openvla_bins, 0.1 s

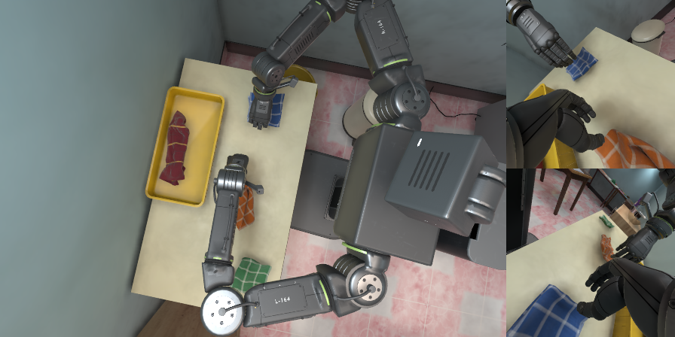R 38 -170 919, 2 -2 100, -18 98 3, 27, tips 13 19 105, 17 59 105, 3 59 105, -10 59 102, -23 62 92. L -36 10 919, -4 35 94, -15 93 -35, 29, tips 13 -19 104, 18 -60 105, 3 -60 106, -10 -60 102, -24 -62 92. Base. Camera 995, 0 -8 -100

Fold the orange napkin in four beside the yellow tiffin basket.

128 128 128 128 128 128 87 128 128 128 128 128 128 128 128 128 128 128 128 128 128 128 126 131 127 130 128 129 91 128 128 128 128 128 128 128 128 128 128 128 128 128 128 128 128 128 128
